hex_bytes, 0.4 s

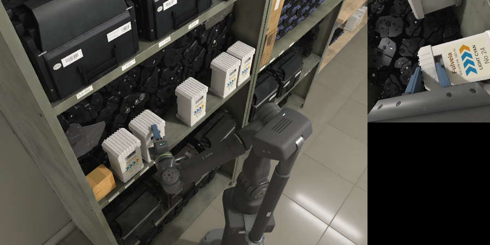R -108 975 794, -31 0 95, 0 100 0, 37. Camera 1141, 0 76 65, 100 0 0

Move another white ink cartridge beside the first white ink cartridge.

8098168037F17FB80585D
